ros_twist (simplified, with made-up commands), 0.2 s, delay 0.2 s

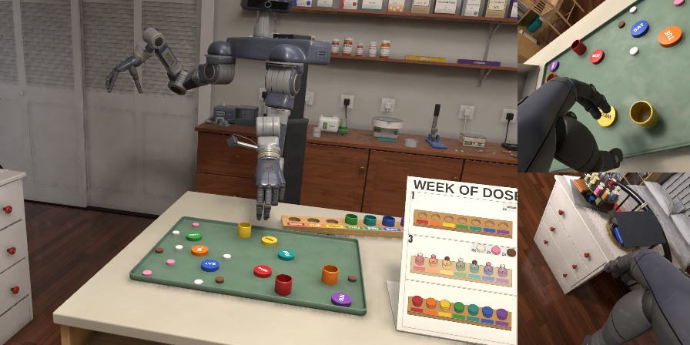R 420 -370 1101, 0 0 -100, 97 -26 0, 96, tips 15 -12 123, 21 106 124, 4 106 125, -13 107 122, -28 104 102. L 343 490 873, -1 0 -100, -51 -86 1, 48, tips 15 -15 124, 24 -78 125, 6 -78 125, -10 -40 66, -21 -39 60. Base. Camera 1013 1368 1290, -57 -77 -27, -81 58 7

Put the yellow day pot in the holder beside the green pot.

right_twist: {linear: {x: 0.000, y: 0.000, z: 0.000}, angular: {x: 0.00, y: 0.00, z: 0.00}}
right_gripper: {position: 0.096}
right_thumb: {thumb_x: 0.000, thumb_y: 0.000, thumb_z: 0.000}
right_index: {index_x: 0.000, index_y: 0.000, index_z: 0.000}
right_middle: {middle_x: 0.000, middle_y: 0.000, middle_z: 0.000}
right_ring: {ring_x: 0.000, ring_y: 0.000, ring_z: 0.000}
right_little: {little_x: 0.000, little_y: 0.000, little_z: 0.000}
left_twist: {linear: {x: 0.033, y: -0.012, z: -0.009}, angular: {x: 0.00, y: 0.00, z: 0.00}}
left_gripper: {position: 0.048}
left_thumb: {thumb_x: 0.000, thumb_y: 0.000, thumb_z: 0.000}
left_index: {index_x: 0.000, index_y: 0.000, index_z: 0.000}
left_middle: {middle_x: 0.000, middle_y: 0.000, middle_z: 0.000}
left_ring: {ring_x: 0.000, ring_y: 0.000, ring_z: 0.000}
left_little: {little_x: 0.000, little_y: 0.000, little_z: 0.000}
cmd_vel: {linear: {x: 0.000, y: 0.000}, angular: {z: 0.00}}
